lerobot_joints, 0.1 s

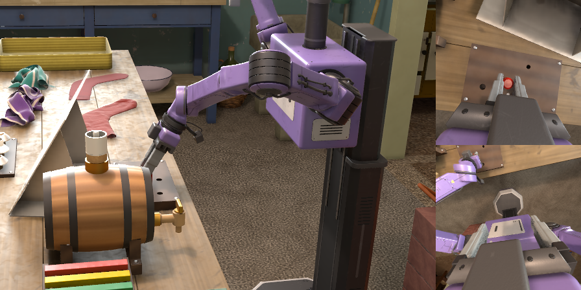R joints 161 20 79 81 96 147 -170, 290 -42 500, 0 0 -100, 0 -100 0, 94. L joints 122 32 50 115 -89 -63 105, 533 110 80, 49 -1 -87, -1 -100 1, 23. Torso joints 658. Camera 778 1874 874, -22 -90 -38, -97 22 4
{"right_j1.pos": 160.6, "right_j2.pos": 19.7, "right_j3.pos": 78.6, "right_j4.pos": 81.4, "right_j5.pos": 96.2, "right_j6.pos": 146.6, "right_j7.pos": -170.5, "right_grip.pos": 100, "left_j1.pos": 122.4, "left_j2.pos": 31.9, "left_j3.pos": 50.4, "left_j4.pos": 115.3, "left_j5.pos": -88.9, "left_j6.pos": -63.5, "left_j7.pos": 104.7, "left_grip.pos": 25, "t1.pos": 657.8}

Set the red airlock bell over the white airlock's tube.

{"right_j1.pos": 160.7, "right_j2.pos": 19.7, "right_j3.pos": 78.7, "right_j4.pos": 81.5, "right_j5.pos": 96.2, "right_j6.pos": 146.6, "right_j7.pos": -170.4, "right_grip.pos": 100, "left_j1.pos": 124.1, "left_j2.pos": 32.8, "left_j3.pos": 50.8, "left_j4.pos": 115.4, "left_j5.pos": -86.4, "left_j6.pos": -64.1, "left_j7.pos": 102.8, "left_grip.pos": 21, "t1.pos": 657.8}
